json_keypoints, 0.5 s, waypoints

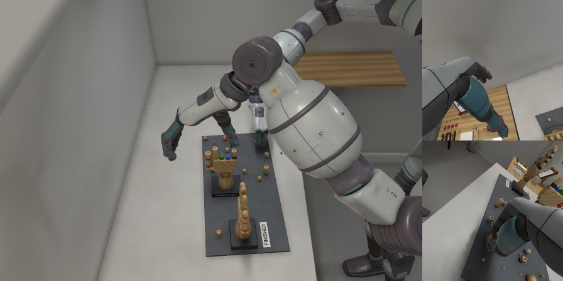R 535 -308 41, 1 0 -100, 18 98 0, 4, tips 21 40 153, 24 75 155, 9 54 92. L 804 205 570, 0 0 -100, -100 0 0, 119, tips 22 14 152, 30 -130 154, 6 -130 154. Base. Camera 841 861 1215, -6 -72 -69, -99 14 -5
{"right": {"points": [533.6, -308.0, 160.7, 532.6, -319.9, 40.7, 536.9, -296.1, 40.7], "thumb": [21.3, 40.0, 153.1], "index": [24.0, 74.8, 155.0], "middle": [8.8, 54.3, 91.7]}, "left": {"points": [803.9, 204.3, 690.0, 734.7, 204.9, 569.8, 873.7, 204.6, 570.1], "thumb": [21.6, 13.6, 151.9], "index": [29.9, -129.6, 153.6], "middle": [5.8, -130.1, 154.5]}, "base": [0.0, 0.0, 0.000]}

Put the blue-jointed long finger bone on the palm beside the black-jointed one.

{"right": {"points": [561.8, -299.9, 198.5, 561.1, -309.8, 78.5, 564.7, -290.1, 78.5], "thumb": [22.4, 53.7, 148.8], "index": [25.9, 62.6, 151.3], "middle": [8.8, 54.2, 83.6]}, "left": {"points": [804.0, 204.1, 689.9, 734.8, 204.7, 569.8, 873.8, 204.4, 570.1]}, "base": [-0.2, -0.1, 0.000]}
